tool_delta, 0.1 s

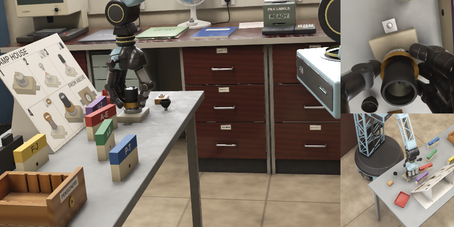R -158 475 1718, 0 100 0, -85 0 53, 51, tips 0 -35 176, 30 25 176, 0 39 178, -30 30 177. Camera 1337, -2 29 96, 100 8 0

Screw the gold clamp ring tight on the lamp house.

R497505500499500553485t500516496i500500500m500486497r500496499
